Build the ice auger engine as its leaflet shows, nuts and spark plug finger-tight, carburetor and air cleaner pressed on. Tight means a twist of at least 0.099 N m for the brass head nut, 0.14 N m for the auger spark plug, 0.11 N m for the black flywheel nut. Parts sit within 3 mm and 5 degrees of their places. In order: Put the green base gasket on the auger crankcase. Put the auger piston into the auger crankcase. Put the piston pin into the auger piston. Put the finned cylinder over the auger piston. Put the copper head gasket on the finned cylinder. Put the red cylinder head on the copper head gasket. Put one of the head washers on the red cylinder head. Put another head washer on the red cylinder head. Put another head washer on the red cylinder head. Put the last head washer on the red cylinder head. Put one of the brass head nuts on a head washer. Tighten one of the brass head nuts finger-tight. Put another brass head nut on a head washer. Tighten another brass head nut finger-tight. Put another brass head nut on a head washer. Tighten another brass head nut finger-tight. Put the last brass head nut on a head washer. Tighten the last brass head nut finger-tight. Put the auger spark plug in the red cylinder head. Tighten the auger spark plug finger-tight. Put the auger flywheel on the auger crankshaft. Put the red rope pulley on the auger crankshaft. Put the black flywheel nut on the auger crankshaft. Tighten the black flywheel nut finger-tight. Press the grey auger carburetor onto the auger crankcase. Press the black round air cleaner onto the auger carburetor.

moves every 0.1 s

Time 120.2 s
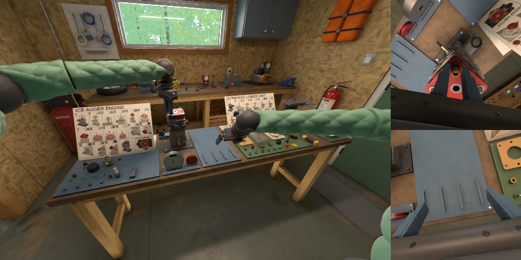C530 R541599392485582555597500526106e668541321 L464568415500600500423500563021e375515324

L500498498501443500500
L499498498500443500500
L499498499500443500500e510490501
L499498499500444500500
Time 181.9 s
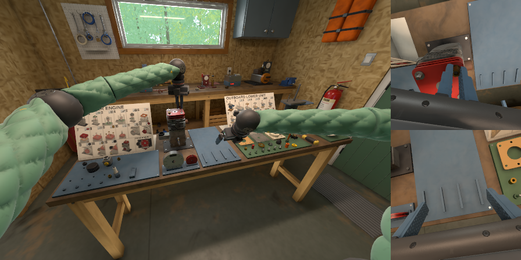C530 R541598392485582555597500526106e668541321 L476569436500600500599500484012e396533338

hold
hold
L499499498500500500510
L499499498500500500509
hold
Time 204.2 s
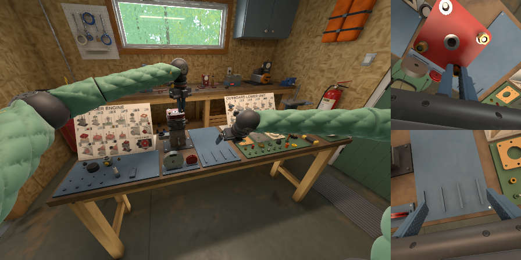C530 R541598392485582555597500526106e667541321 L480568420500600501584500555012e387534335

L499499498500556500500
L499499498500553500500
L499499498500536500500
L499499498500515500500
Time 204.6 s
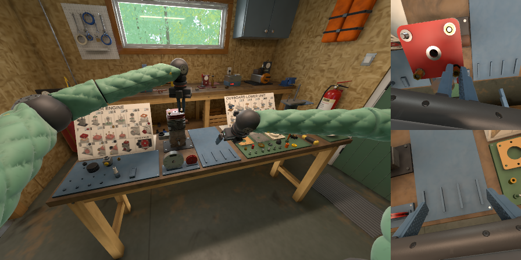C530 R541598392485582555597500526106e667541321 L480568420500600501600500490012e387536336

L499499498500505500500
hold
hold
L499499498500499500510
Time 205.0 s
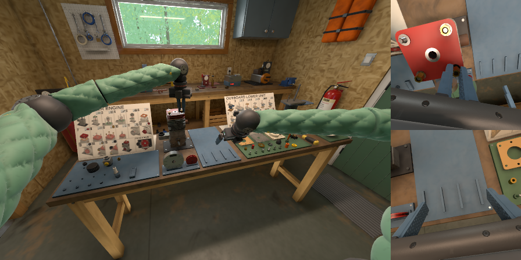C530 R541598392485582555597500526106e667541321 L480568420500600501598500482012e387536336

L499499498500499500509
hold
hold
L500498499500496500500e507495502
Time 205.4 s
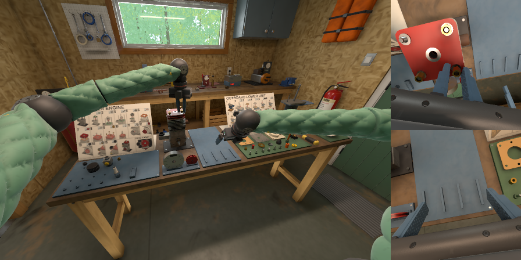C530 R541598392485582555597500526106e668541321 L480568420500600500598500482021e387536336

L500498499500477500500e506481499
L499498498500456500500
L499498498500445500500e506489500
L499500499500445500500
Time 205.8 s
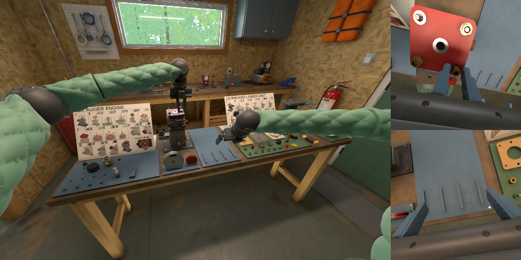C530 R541598392485582555597500526106e668541321 L480568420500600500593500536021e387529334

L499498499500444500500
L499498498500443500500
L499498498500443500500
L500498499501444500500e507493501
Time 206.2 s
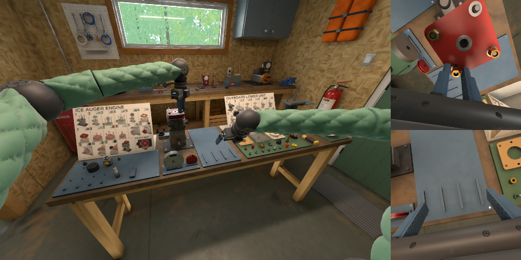C530 R541598392485582555597500526106e668541321 L480568419499600500536501593021e388525333

L500498499501444500500
L499498498500443500500
L499499498500443499500
L499499499500445500500
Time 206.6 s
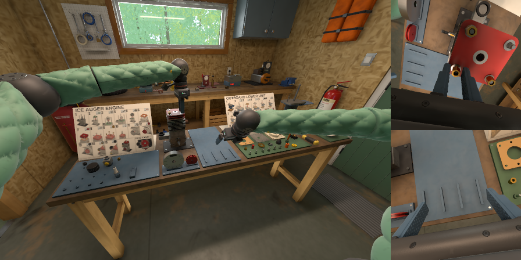C530 R541598392485582555597500526106e668541321 L480568420500600500455500589021e388521332

L499498498500443500500e508492501
L500497498500443500500
L499498498500444500500
L499498499500444500500
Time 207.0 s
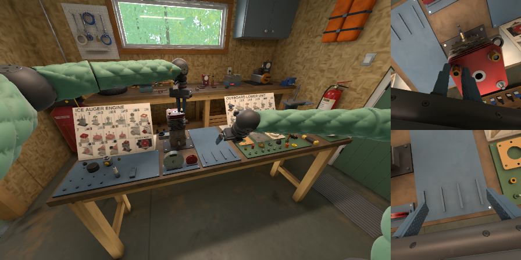C530 R541598392485582555597500526106e668541321 L480568419500600499404500527021e388516331

L499498499500443500500
L500498498500443500500e510490501
L499499498500443500500
L499498499500445500500
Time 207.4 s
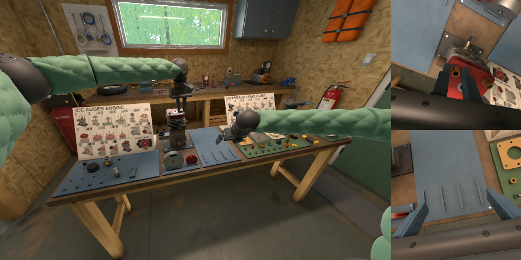C530 R541598392485582555597500526106e668541321 L480568419500600500416500446021e390510329

L499498499500444500500
L500498499500444500500
L500499498500444500500e513487500
L500498498500446500500
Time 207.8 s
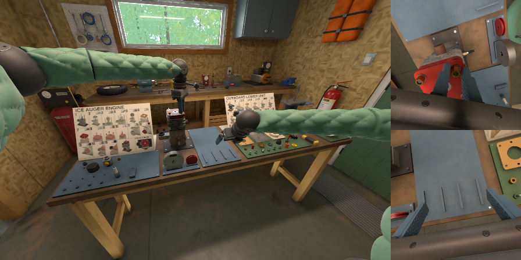C530 R541598392485582555597500526106e668541321 L480568420501600500473500404021e392504328

L499497498500455500500
L498498499500467500500
L498499499500482500500
hold
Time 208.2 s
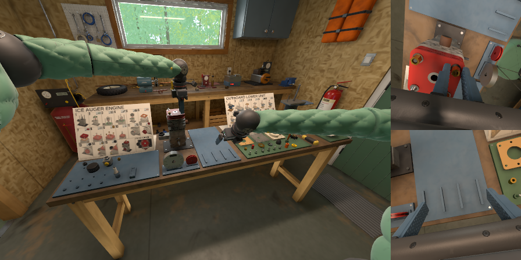C530 R541598392485582555597500526106e667541322 L480568420500600500534500406021e393499326

hold
L500498498500500500485
hold
hold
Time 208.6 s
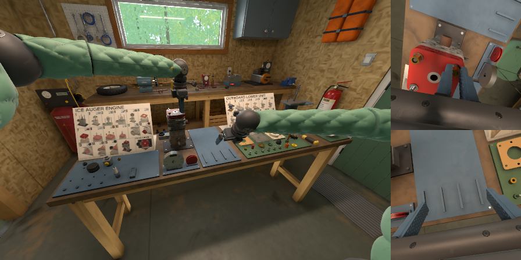C530 R541599392485582555597500526106e668541321 L480568420500600500535500406012e394499326

hold
L499498498500504500500
L499498498500524500500
L499498498500545500500
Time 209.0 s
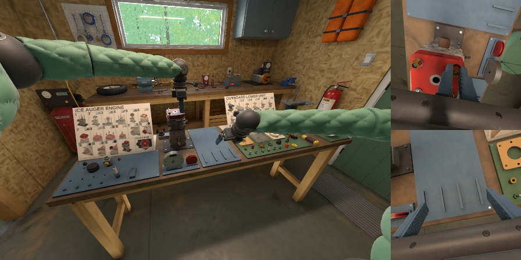C530 R541599392485582555597500526106e668541321 L480568419500600500512500401012e393500326

L499498498500555500500
L499498498500556500500
L499498498500556500500
L499498498500557499500
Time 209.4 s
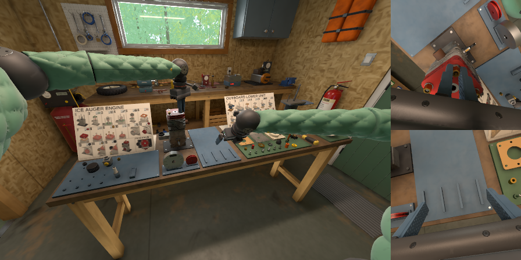C530 R541598392485582555597500526106e668541321 L480568419500600500434500425012e390508329

L499498498500557500500
L499498498500556500500e504517508
L499498498500557500500
L499498498500555500500
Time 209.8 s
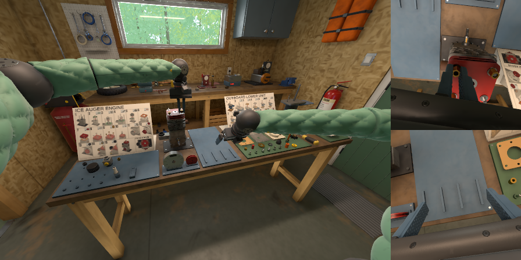C530 R541598392485582555597500526106e668541321 L480568419500600500400500498012e389513330

L499498498500557500500
L499498498500557500500
L499498498500557500500
L499498498500557500500e506514507
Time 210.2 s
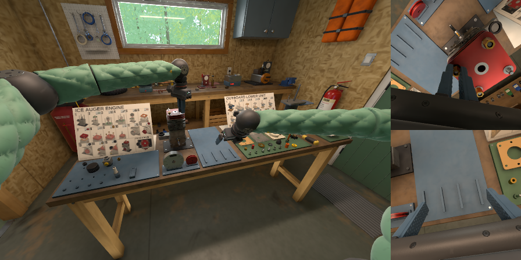C530 R541598392485582555597500526106e668541321 L480568419499600500432499573012e388519332

L499498498499556500500
L499498498500556500500
L499498498500556500500
L498498498499555500500
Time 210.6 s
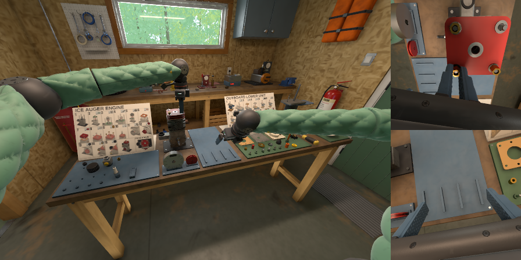C530 R541598392485582555597500526106e668541321 L480568419499600500498500600012e387524333

L499498498500556500500
L499498498500557500500e506511505
L499498498500556500500
L499498498500557500500
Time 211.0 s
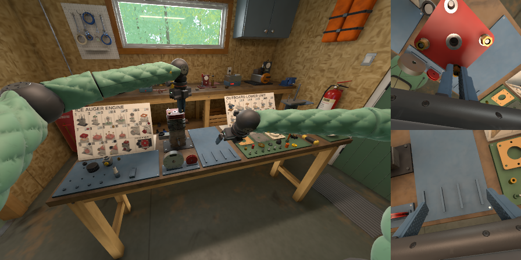C530 R541598392485582555597500526106e668541321 L480568419500600501580500560012e387527333

L499498498500557500500
L499498498500554500500
L499498498500545500500
L499498498500532500500
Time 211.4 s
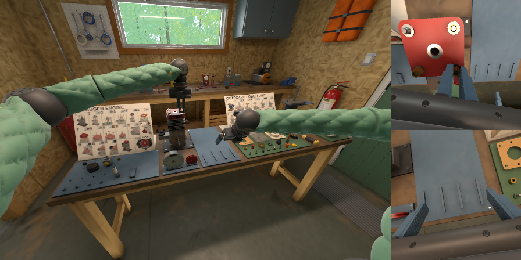C530 R541598392485582555597500526106e668541321 L480568419500600501600500493012e387531334

L499498498500518500500
L499498498500507500500
hold
hold
L499498498500499500510
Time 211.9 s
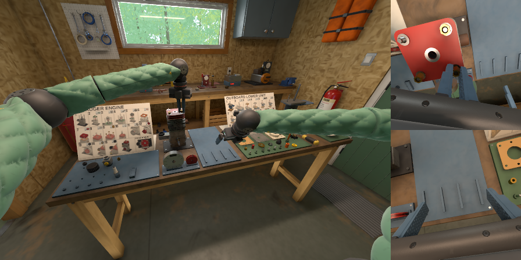C530 R541598392485582555597500526106e668541321 L480568419500600501598500482012e387531334

L499498498500499500509
hold
hold
L499499499500496500500
